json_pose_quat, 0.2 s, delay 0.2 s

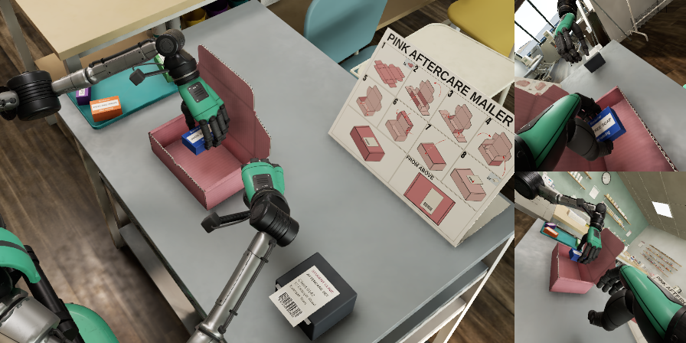R 556 -218 990, 18 34 -92, 45 81 38, 45, tips 15 17 124, 21 77 125, 4 76 125, -12 77 121, -27 79 109. L 584 13 935, -1 -1 -100, -6 100 0, 47, tips 15 -14 124, 20 -77 125, 3 -76 126, -12 -76 122, -28 -72 109. Base. Camera 160 -769 1895, 38 50 -78, 80 -60 0
{"right": {"position": [0.556, -0.218, 0.990], "rotation": [0.048, 0.245, 0.950, 0.189], "gripper": 0.045, "thumb": [0.015, 0.017, 0.124], "index": [0.021, 0.077, 0.125], "middle": [0.004, 0.076, 0.125], "ring": [-0.012, 0.077, 0.121], "little": [-0.027, 0.079, 0.109]}, "left": {"position": [0.584, 0.013, 0.935], "rotation": [0.003, 0.030, -1.000, 0.003], "gripper": 0.047, "thumb": [0.015, -0.014, 0.124], "index": [0.020, -0.077, 0.125], "middle": [0.003, -0.076, 0.126], "ring": [-0.012, -0.076, 0.122], "little": [-0.028, -0.072, 0.109]}, "base": [0.000, 0.000, 0.000]}

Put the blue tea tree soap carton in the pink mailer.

{"right": {"thumb": [0.015, 0.017, 0.125], "middle": [0.004, 0.077, 0.125], "little": [-0.027, 0.080, 0.110]}, "left": {"position": [0.593, -0.015, 0.918], "rotation": [-0.001, 0.019, -1.000, 0.006], "gripper": 0.032, "thumb": [0.015, -0.032, 0.121], "index": [0.020, -0.066, 0.123], "middle": [0.004, -0.070, 0.124], "ring": [-0.012, -0.074, 0.122]}}
